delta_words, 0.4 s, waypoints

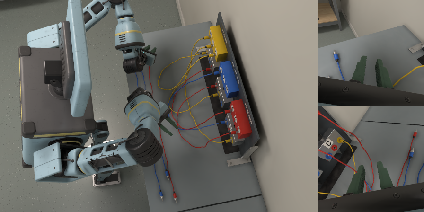R 10 1378 422, 64 63 -44, -66 15 -74, 27. L -86 1441 854, 35 58 73, 90 1 -44, 21. Base. Camera 1553, -3 93 36, 100 3 0

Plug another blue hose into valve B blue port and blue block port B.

R left 45 down 107 near 108 tipnear 7 cw 24 tipleft 4 L left 71 down 48 away 31 ccw 29 B500500500
